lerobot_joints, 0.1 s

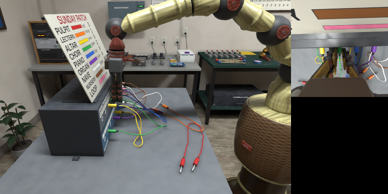R joints 13 43 11 53 -1 70 5, 793 -183 154, 5 -2 -100, -31 -95 1, 12. Torso joints 183. Base. Camera 895 552 494, -27 -87 -42, -95 30 -1
{"j1.pos": 13.4, "j2.pos": 43.0, "j3.pos": 11.2, "j4.pos": 52.8, "j5.pos": -0.6, "j6.pos": 69.7, "j7.pos": 5.2, "grip.pos": 9, "t1.pos": 183.3, "forward.pos": 0.0, "left.pos": 0.0, "turn_left.pos": 0.0}

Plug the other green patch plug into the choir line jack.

{"j1.pos": 13.5, "j2.pos": 45.6, "j3.pos": 10.0, "j4.pos": 49.8, "j5.pos": -0.7, "j6.pos": 70.3, "j7.pos": 5.1, "grip.pos": 0, "t1.pos": 183.3, "forward.pos": 0.0, "left.pos": 0.0, "turn_left.pos": 0.0}
